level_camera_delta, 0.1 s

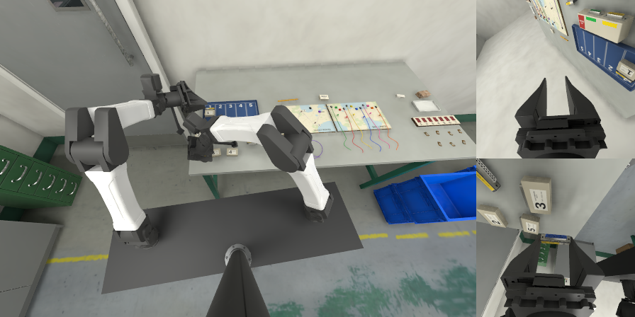R -150 644 336, -49 87 2, 11 9 -99, 54. L -147 508 508, 86 24 45, -39 88 27, 36. Camera 706, 0 89 45, 100 0 0

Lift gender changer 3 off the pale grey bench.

R547477515508505511490 L526512459500506500500
